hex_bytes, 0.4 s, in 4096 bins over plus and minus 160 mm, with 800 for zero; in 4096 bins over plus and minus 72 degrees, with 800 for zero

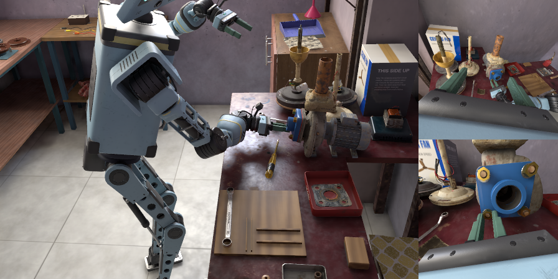R 273 949 1498, 98 16 -14, -10 -24 -97, 18. L 110 593 1707, 79 39 -48, -52 0 -85, 90. Base. Camera 1773, -3 55 83, 100 6 0

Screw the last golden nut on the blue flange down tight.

8067F27FC80B800D4CE058008008008008008002E8800800800
